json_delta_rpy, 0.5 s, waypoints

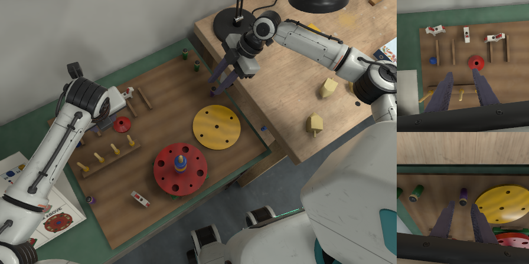R 578 -9 79, -5 45 -89, -99 -11 1, 36. L 516 349 153, 24 9 -97, 34 -94 0, 43. Base. Camera 177 234 871, 31 -17 -94, -31 -95 7

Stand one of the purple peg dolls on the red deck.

{"right": {"position": {"x": 1.1, "y": 0.2, "z": -32.3}, "rotation": {"roll": -0.1, "pitch": -0.2, "yaw": 0.2}, "grip": 0.09}, "left": {"position": {"x": 0.0, "y": -0.2, "z": 0.2}}, "base": {"forward": 0.0, "left": 0.0, "turn_left": -0.1}}
